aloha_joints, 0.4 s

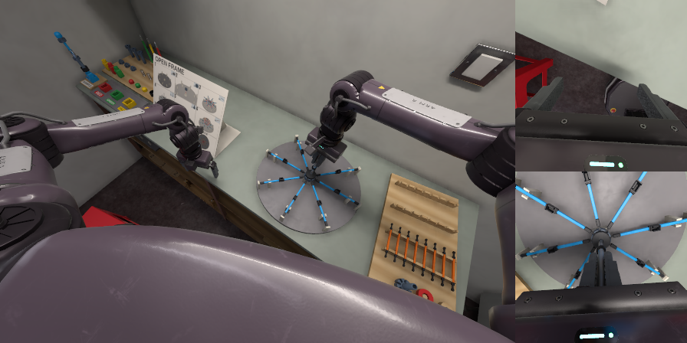R joints 84 20 -97 75 -79 -4 173, 534 -82 919, 0 0 -100, 47 88 0, 9. L joints 59 62 -83 93 -70 -15 118, 436 333 828, 0 0 -100, 0 -100 0, 110. Torso joints 791. Base. Camera 121 20 1485, 49 13 -86, 26 -96 0
[1.029, 1.083, -1.450, 1.632, -1.215, -0.266, 2.056, 1.00, 1.460, 0.342, -1.690, 1.303, -1.387, -0.064, 3.025, 0.08, 0.791, 0.000, 0.000, 0.000]

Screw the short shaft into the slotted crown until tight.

[1.030, 1.082, -1.450, 1.631, -1.216, -0.266, 2.056, 1.00, 1.459, 0.339, -1.691, 1.298, -1.386, -0.063, 3.026, 0.33, 0.790, 0.000, 0.000, 0.000]
